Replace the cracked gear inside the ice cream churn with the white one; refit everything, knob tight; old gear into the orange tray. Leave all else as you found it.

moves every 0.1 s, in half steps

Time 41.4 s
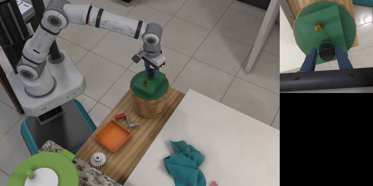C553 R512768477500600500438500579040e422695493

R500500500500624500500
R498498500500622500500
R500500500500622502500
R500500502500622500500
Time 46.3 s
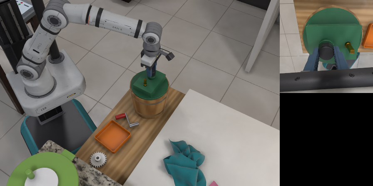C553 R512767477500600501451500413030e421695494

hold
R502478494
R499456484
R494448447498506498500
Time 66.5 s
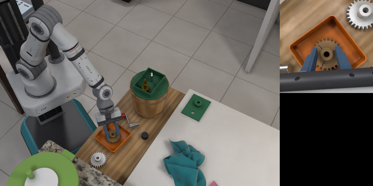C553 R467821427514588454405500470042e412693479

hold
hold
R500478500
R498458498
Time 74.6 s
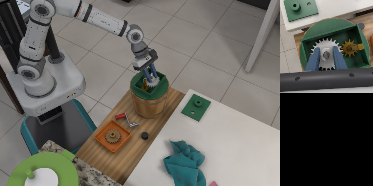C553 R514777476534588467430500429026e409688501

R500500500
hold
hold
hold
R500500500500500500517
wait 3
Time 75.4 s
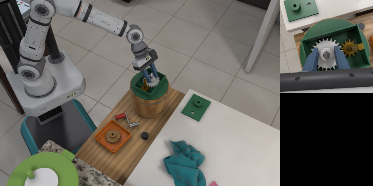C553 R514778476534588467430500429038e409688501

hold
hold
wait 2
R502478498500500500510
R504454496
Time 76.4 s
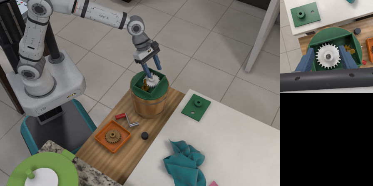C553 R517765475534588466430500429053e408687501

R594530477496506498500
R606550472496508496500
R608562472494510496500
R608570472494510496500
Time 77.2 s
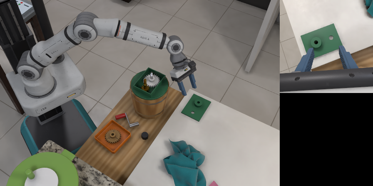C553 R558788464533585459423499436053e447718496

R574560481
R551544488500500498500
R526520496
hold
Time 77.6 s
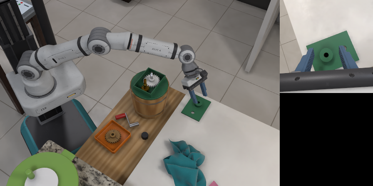C553 R569798461533585459423499436053e457735495

hold
hold
hold
R500518500
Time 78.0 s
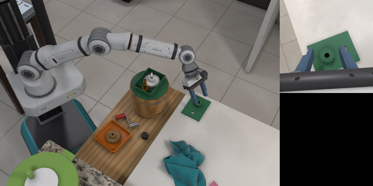C553 R569798462534585459423500436053e457734495

R500538502500500498500
R500550502
R500542500
R500530500
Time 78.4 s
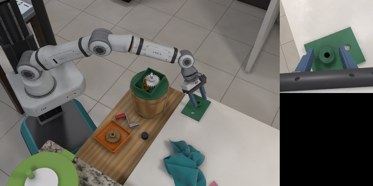C553 R569805462534585459423500436053e458736495

R500522500
R500510500
hold
R500500500
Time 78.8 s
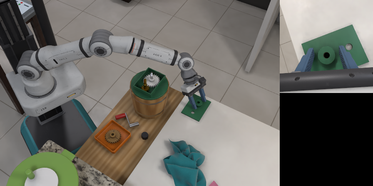C553 R569809462534585459423500436053e459737495

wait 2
R500498500500500500460
R500498500500500500460
R500500500500500500460
R498500500500500500460
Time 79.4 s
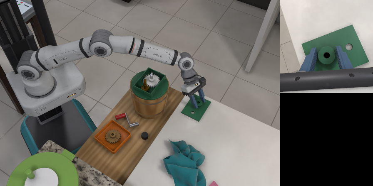C553 R569808462534585459423500436037e459737495

R498500500500500500463
hold
R500488500
R500464500
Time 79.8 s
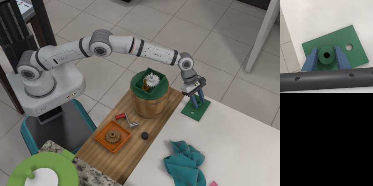C553 R569808462534585459423500436036e459737495

R492432501
R477406506
R459394511
R445386514
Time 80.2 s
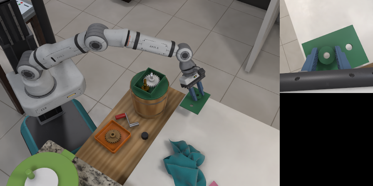C553 R565792463535585459423501436036e453727495

R433388517
R424390518
R418398520
R412402522
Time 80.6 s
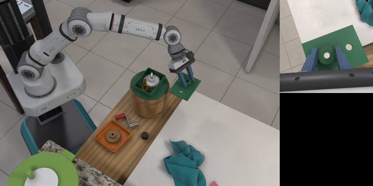C553 R551770466535584459423501436036e438708498

R402414523
R392426524
R386452526
R384480527
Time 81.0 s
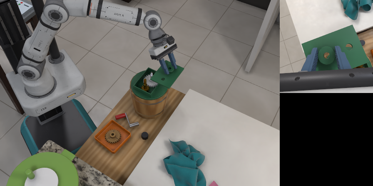C553 R530756471535584459423501436036e417692500

R398508524
R424522518
R457522511
hold
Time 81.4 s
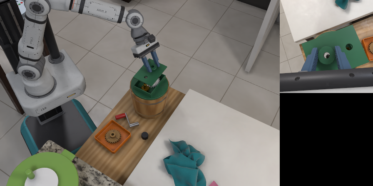C553 R514759475535584459423501436036e403686502

R496502502
hold
hold
hold
R502502502500498502500
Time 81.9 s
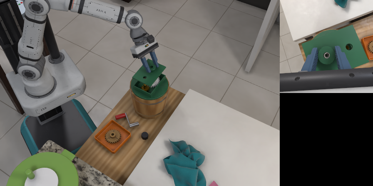C553 R514759475534585459423500436036e403686502

R502514502
R502530500
R500538500
R498538500
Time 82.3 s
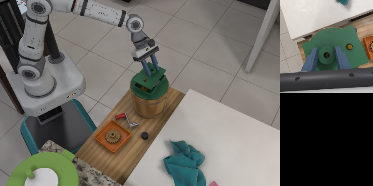C553 R514764475534585460424500435036e405686502

R498536500
R498536500
R500528500
R500520500
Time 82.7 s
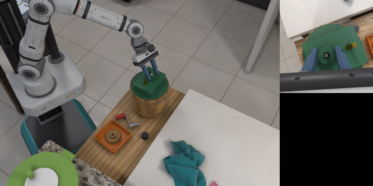C553 R514772475534585460424500435036e407687502

hold
hold
R498502500
hold
hold
R500498500500500500500
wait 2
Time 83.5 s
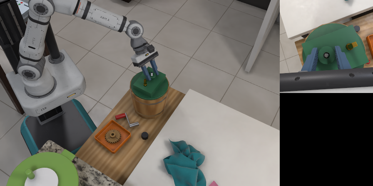C553 R514772475535585460424500435036e407687502

hold
R500500500500500500518
hold
hold
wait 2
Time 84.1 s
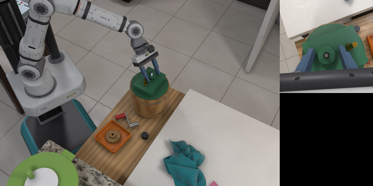C553 R514772475535585460424500435054e407687502

hold
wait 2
R500476500500500502488
R498454498
R497436484
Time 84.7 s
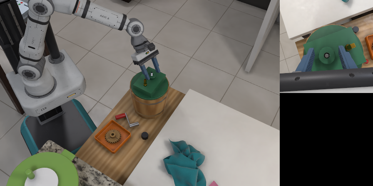C553 R514768475534585460424500435047e406687502

R493438463502502502500
R487460429508504507500
R480490398513504511500
R477526382519504515500
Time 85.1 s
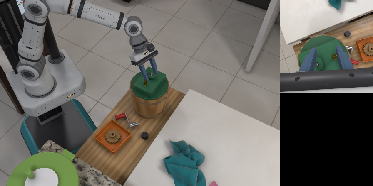C553 R511760463530588463423500437042e404686498

R477548384521506518500
R478568394523508518500
R479580404523508518500
R480594416523506518500
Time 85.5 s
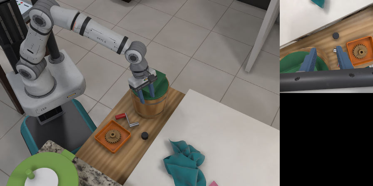C553 R507772441517596477420500440042e413691486

R483606429523506518500
R486616447523506516500
R489622463521506516500
R491624483519506513500
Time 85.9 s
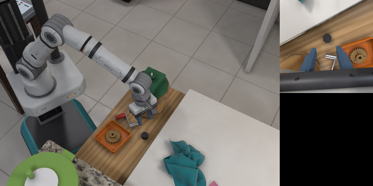C553 R504795429505600492418500443042e424702474

R494620498515504511500
R498594506510502507500
R499564510
R499530508
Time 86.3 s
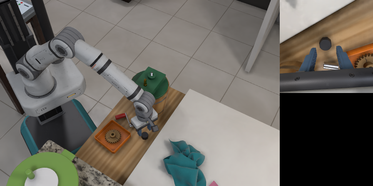C553 R503815429499600500416500445042e432711468

R500510504
hold
hold
hold
R500516498
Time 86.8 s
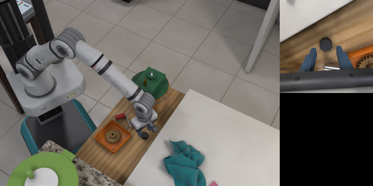C553 R503817430500600500417500445042e433711468

R502530496500502498500
R502538498
R500534500
R500526502
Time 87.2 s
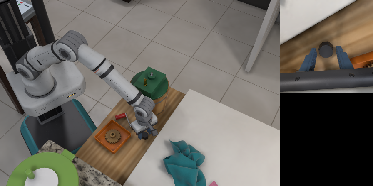C553 R503824429500600500416500446042e435714467

R500518500
R500510500
hold
hold
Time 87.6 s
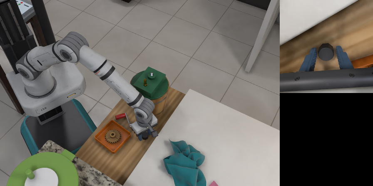C553 R503826429500600500416500446042e435715467

R500498500
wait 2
R500500500500500500460
R500500500500500500460
R500500500500500500460
R500498500500500500464
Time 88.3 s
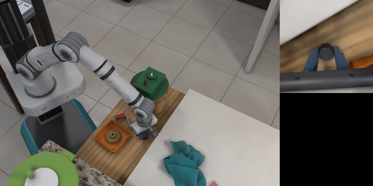C553 R503826429500600500416500446032e435715467

hold
hold
R500496500
R500472500
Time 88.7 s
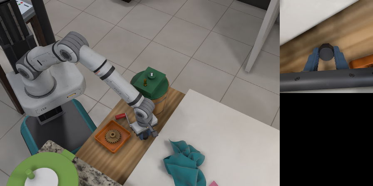C553 R503825429500600500416500446030e435715467

R500442500
R500406504
R501384510
R502368520
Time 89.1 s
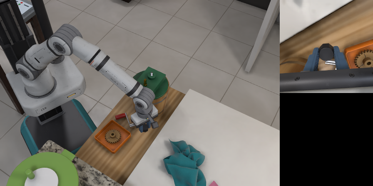C553 R504806430501600500416501446030e430708470

R506362531500498502500
R507362541502490502500
R510366551502482500500
R511372563500474500500
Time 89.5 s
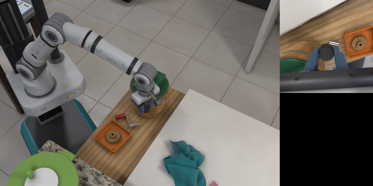C553 R505778439501600500421501439030e423700477

R512380575500468500500
R517396594500464502500
R520418608502462500500
R523456622500464500500
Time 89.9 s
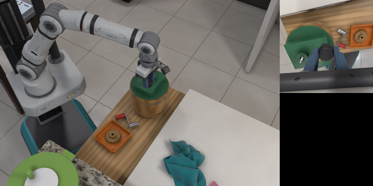C553 R509759459500600500439500421030e420695486

R521494624500468500500
R517520600502480500500
R511528567502490500500
R506520531
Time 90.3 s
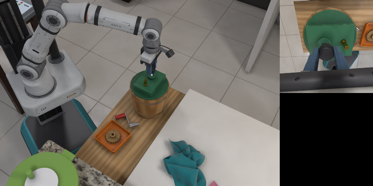C553 R512762477500600500449500414030e420694493

R503510512
hold
hold
hold
R500500498
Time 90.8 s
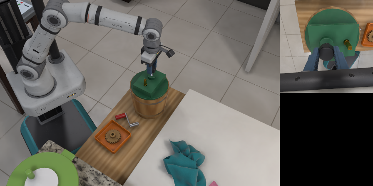C553 R512763477500600500449500414030e421695494

R500502498
R500506498
R500510500
R500510500
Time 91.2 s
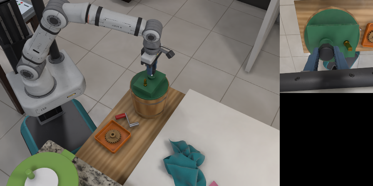C553 R512764477500600500449500414030e421695494

R500510500
R500510500
R500510500
R500510500
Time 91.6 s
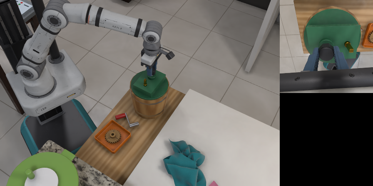C553 R512766477500600500449500414030e421695494

R500512500
R500510500
R500508500
R500506498
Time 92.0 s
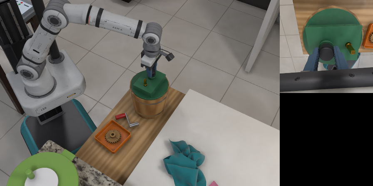C553 R512768477500600500449500414030e421695494

R500502498
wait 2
R500502498500548500500
R500502498500596500500
R500502498500624500500
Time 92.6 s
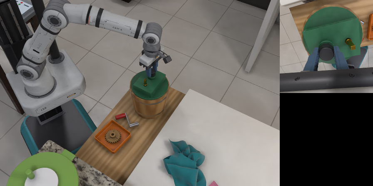C553 R512768477500600500426500433030e421695494

R498502498500626500500
R498502498500626500500
R498502498500626500500
R498502498500626502500
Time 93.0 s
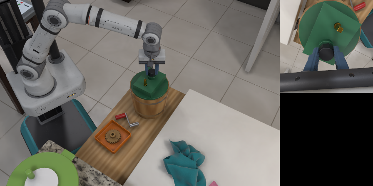C553 R512768477501600500401501513030e421695494

R498502498500628502500
R496502498500628500500
R496502500500626502500
R496504500500626502500
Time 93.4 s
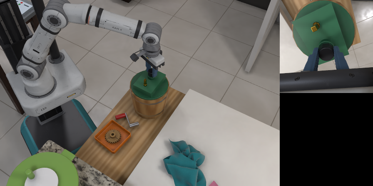C553 R512768477501600500446500584030e421695494

R496504500500626502500
R496504500500628502500
R498504500500628502500
R498504502500626502500
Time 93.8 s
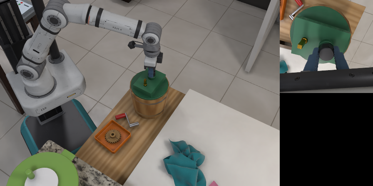C553 R512768477501600500531500595030e421695494

R498504502500626502500
R498504502500626500500
R498504502500628500500
R500504502500628502500
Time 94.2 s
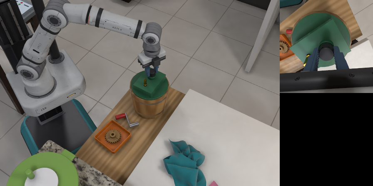C553 R512768477501600500592500538030e421695494

R500504502500626500500
R500504502500626500500
R500504502500626500500
R500504500500626500500
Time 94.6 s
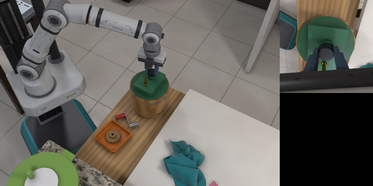C553 R512768477500600500589500454030e421695494

R500504500500626500500
R500504500500628500500
R500504500500620500500
R500504500500578500500
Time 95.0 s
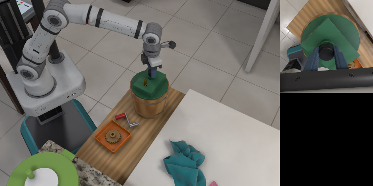C553 R512768477500600500523500403030e422695494

R500504500500534500500
hold
hold
R500500500
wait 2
